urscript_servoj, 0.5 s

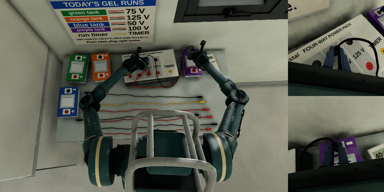R joints 70 36 -90 59 -131 33 45, 712 -291 98, 72 1 -70, 1 -100 0, 12. L joints 60 20 -71 68 -122 40 5, 649 21 115, 54 -47 -69, -66 -75 0, 12. Torso joints 455. Base. Camera 60 59 1193, 30 -1 -95, -3 -100 0
servoj([1.2219, 0.6221, -1.5758, 1.0282, -2.2780, 0.5675, 0.7922]) # right
rq_move(228) # right
servoj([1.0524, 0.3481, -1.2477, 1.1899, -2.1326, 0.7040, 0.0922]) # left
rq_move(227) # left
set_torso([0.455])
set_base([0.000, 0.000, 0.0000])

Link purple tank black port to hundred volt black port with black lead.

servoj([1.1876, 0.5860, -1.5791, 0.9583, -2.2749, 0.5257, 0.7780]) # right
rq_move(255) # right
servoj([1.0261, 0.3234, -1.2581, 1.1301, -2.1251, 0.6634, 0.0579]) # left
rq_move(255) # left
set_base([0.000, 0.000, 0.0001])
